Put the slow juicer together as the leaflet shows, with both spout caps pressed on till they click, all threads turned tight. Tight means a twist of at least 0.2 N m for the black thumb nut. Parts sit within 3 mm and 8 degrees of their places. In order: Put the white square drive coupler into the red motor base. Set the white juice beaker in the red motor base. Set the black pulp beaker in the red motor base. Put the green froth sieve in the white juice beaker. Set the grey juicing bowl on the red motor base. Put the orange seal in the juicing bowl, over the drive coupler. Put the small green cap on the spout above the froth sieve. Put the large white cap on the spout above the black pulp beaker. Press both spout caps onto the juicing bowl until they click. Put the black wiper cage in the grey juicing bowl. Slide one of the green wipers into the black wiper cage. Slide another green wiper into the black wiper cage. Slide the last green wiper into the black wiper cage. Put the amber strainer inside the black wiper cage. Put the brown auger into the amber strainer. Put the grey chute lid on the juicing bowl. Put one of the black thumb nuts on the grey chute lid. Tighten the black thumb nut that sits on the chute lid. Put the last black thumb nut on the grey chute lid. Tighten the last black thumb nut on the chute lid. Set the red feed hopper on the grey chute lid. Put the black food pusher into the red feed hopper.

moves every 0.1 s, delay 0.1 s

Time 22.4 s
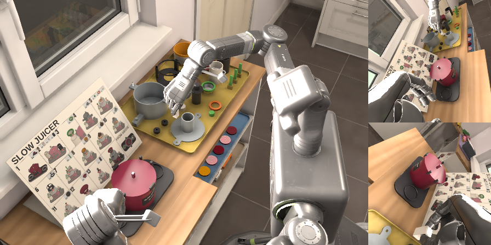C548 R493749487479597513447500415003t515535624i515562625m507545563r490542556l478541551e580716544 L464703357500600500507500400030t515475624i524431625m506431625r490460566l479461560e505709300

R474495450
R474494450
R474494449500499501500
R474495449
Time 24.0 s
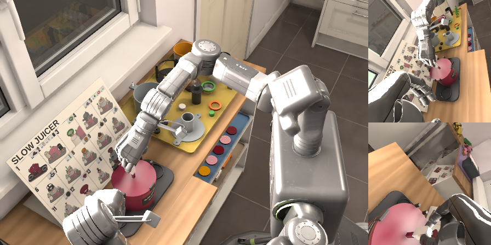C548 R462747428478597513450500413003t515535624i515562625m507545563r490542556l478541551e519709512 L464703356500600500507500400030t515475624i524431625m506431625r490460566l479461560e506708300

hold
hold
R502499502
R502499503
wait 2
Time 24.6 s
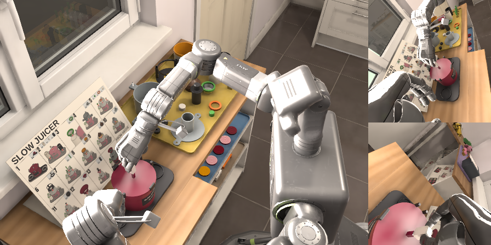C548 R462747429478597513450500413003t515535624i515562625m507545563r490542556l478541551e519709513 L463703356500600500507500400030t515475624i524431625m506431625r490460566l479461560e506708300

hold
R501500501499500501500
R502500501498500502500
R502500501497500502500
R502500501497500501500
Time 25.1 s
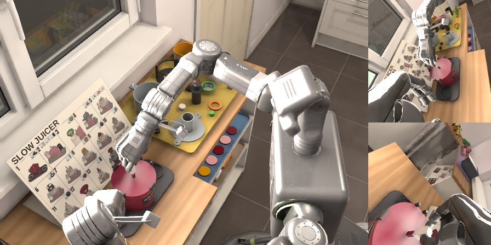C548 R462747429477597512450499413003t515535624i515562625m507545563r490542556l478541551e520710513 L463703356500600501507500400030t515475624i524431625m506431625r490460566l479461560e506708300

R502502501498500501500
R502504501
R501505501
R501504501
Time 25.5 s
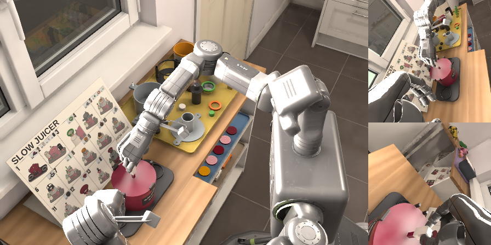C548 R462748429476597509450495414003t515535624i515562625m507545563r490542556l478541551e521711515 L463703356500600500507500400030t515475624i524431625m506431625r490460566l479461560e506708300

hold
hold
hold
R501505500
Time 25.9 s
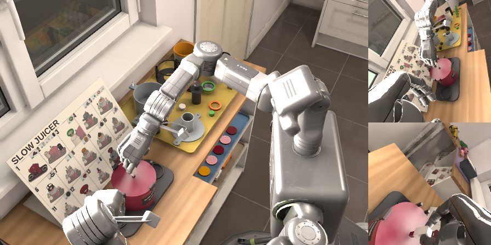C548 R462750429476597509450496414003t515535624i515562625m507545563r490542556l478541551e521712515 L463703356500600500507500400030t515475624i524431625m506431625r490460566l479461560e506708300

R502510500
R502512500
R501508501
R501504501
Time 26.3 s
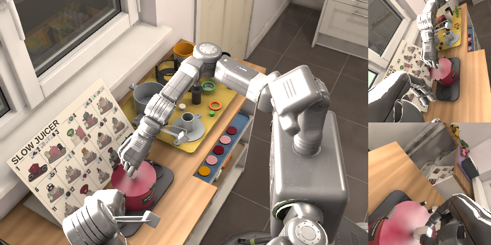C548 R462754429476597509450496414003t515535624i515561625m507545563r490542556l478541551e521714515 L463703356500600500507500400030t515475624i524431625m506431625r490460566l479461560e506708300

hold
hold
Rt500507498i501491497r500501500
Rt500502499i500497499
Rt500499500i500501500r500499500
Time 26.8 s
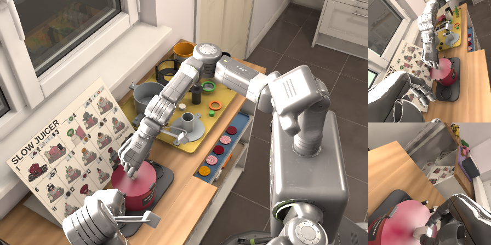C548 R462754429476597509450496414003t515535624i515561625m507545563r490543556l478541551e521714515 L463703356500600500507500400030t515475624i524431625m506431625r490460566l479461560e506708300

Rt500499500i500502500r500499500
Rt500499500i500502500
Rt500498500i500502500
Rt500493500i500505500m500500502r500500501l500499501
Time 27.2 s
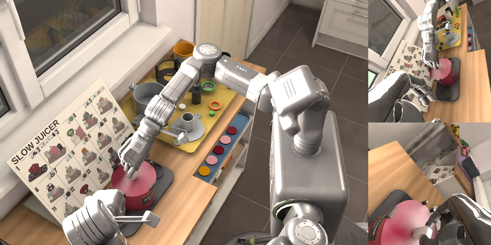C548 R462754429476597509450496414006t515533624i515564625m507545563r490542556l478541551e521714515 L463703356500600500507500400030t515475624i524431625m506431625r490460566l479461560e506708300

R501498501t500493500m500501504r500498503l500499503
R501491501m500499506r500499506
R501485501t500497500m499500506r500499504l501499506e499490498
R501487500l501500504
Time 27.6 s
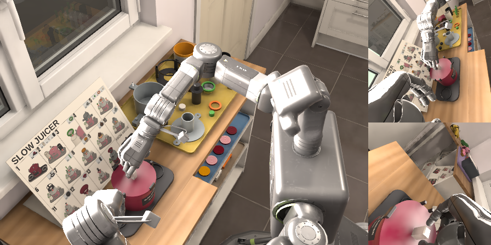C548 R462752429476597509450496414015t515526624i515569625m507545568r490540561l478540554e521714515 L463703356500600500507500400030t515475624i524431625m506431625r490460566l479461560e506709300

R501494500m500500502r500500502
Rm500500502l500500502
Rr500500502
Rm500500502r500500502
Rt500499500i500501500
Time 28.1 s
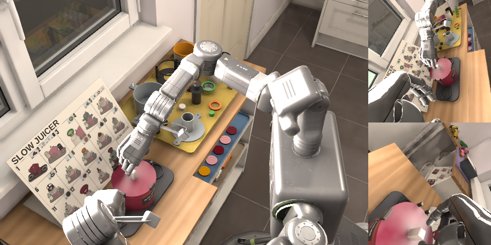C548 R462750429476597509450496414016t515525624i515569625m506545572r490540564l478540559e521712515 L463703356500600500507500400030t515475624i524431625m506431625r490460566l479461560e506709300

Rt500491502i501510502m499499511
Rt500478502i502523502m498512535r500500501
Rt501472500i506530499m499541548
Rt500473497i505522497m499554538r500500501l501499501
Rt500483497i506514497m502543515
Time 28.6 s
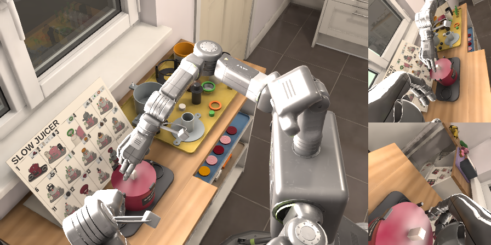C548 R462750429476597509450496414054t515505626i518592627m505557610r490540565l478540559e521712515 L463703356500600500507500400030t515475624i524431625m506431625r490460566l479461560e506709300

Rt500491498m502525502
Rm501512499
hold
R504495506t500505501i500495501m500492500
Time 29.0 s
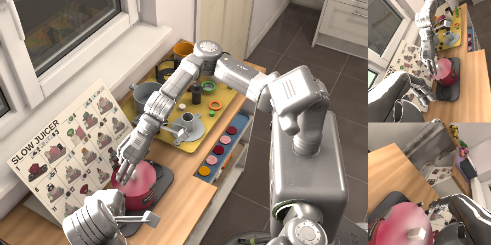C548 R462750429476597509450496414096t515488623i524606624m506604625r490540566l479539560e521712515 L463703356500600500507500400030t515475624i524431625m506431625r490460566l479461560e506709300

R509488515t500511501i500489501m500488500
R514484528500503500500t500508501i500488501m500488500
R520486540499505499500t500506500i500495500m500495500
R524492548499507499500t500505500i500496500m500497500
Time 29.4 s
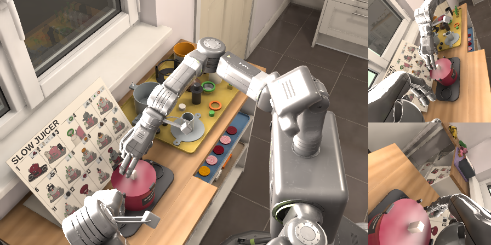C548 R465747434476597509449496414082t515497624i524595626m506594625r490540566l479539560e525711519 L463703356500600501507501400030t515475624i524431625m506431625r490460566l479461560e506709300

R526499552499508498500t500508501m500497500l500500499e544501534
R526504554500509498500t500502500i500499500m500499500l500501500
R526505554500509498500t500506500i500498500m500497500
R527506554500508498500t500499500i500499500m500501500
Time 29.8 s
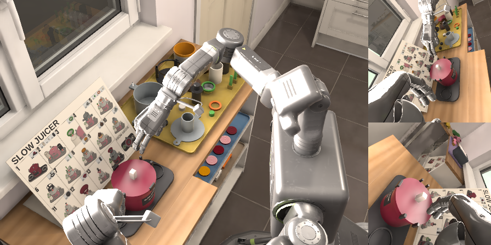C548 R475746454479597510440495420072t515504625i524592626m506591625r490540566l479539559e542711533 L464703356500600501507501400030t515475624i524431625m506431625r490460566l479461560e506708300

R526504554499508499500
R527504554499509499500i500501500l500499500
R527505553500509498500
R527505554500509498500
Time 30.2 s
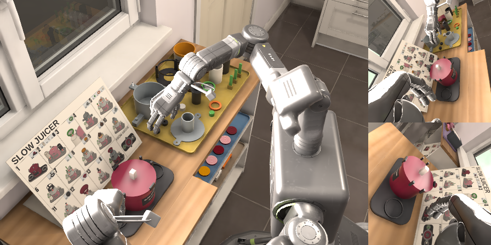C548 R485748477481598512430495428073t515503625i524591626m506591625r490540566l479539560e565715542 L464703357500600500507500400030t515475624i524431625m506431625r490460566l479461560e506709300

R526505553500508498500
R526504553500508499500
R526504553499508499500
R526504553499509499500e547504494
